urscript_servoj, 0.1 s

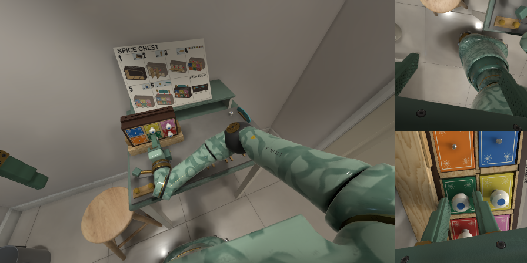R joints 74 -3 -122 84 17 -116 -118, 541 58 896, 100 8 0, -1 12 99, 31. L joints 147 69 -109 136 161 -119 106, 307 275 1125, 0 0 -100, 0 -100 0, 110. Torso joints 312. Base. Head -16 48. Camera 152 -21 1346, 64 -18 -74, -27 -96 0
servoj([1.2994, -0.0439, -2.1231, 1.4670, 0.2990, -2.0229, -2.0551]) # right
rq_move(182) # right
servoj([2.5620, 1.2118, -1.9088, 2.3815, 2.8066, -2.0773, 1.8579]) # left
rq_move(0) # left
set_torso([0.312])
set_base([0.000, 0.000, 0.0000])
set_head([-0.2740, 0.8398])

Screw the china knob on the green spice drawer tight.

servoj([1.3703, -0.0951, -2.2246, 1.4649, 0.4303, -2.0672, -2.3857]) # right
servoj([2.5599, 1.2117, -1.9091, 2.3818, 2.8042, -2.0753, 1.8567]) # left
set_base([0.000, 0.000, 0.0001])
set_head([-0.2712, 0.8404])
